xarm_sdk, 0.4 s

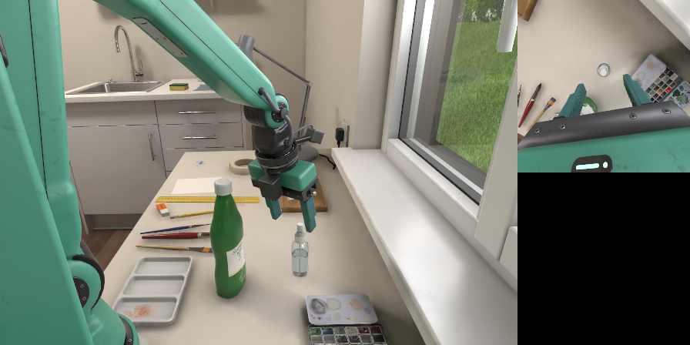R 375 -20 140, 26 -1 -97, 9 -100 4, 68. Camera -31 -376 461, 62 68 -39, 73 -69 -4
arm.set_servo_cartesian([375.4, -20.4, 139.7, 177.8, -14.9, 5.5])
arm.set_gripper_position(524)

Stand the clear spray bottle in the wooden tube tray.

arm.set_servo_cartesian([391.3, -22.6, 83.8, 177.8, -14.8, 5.5])
arm.set_gripper_position(457)
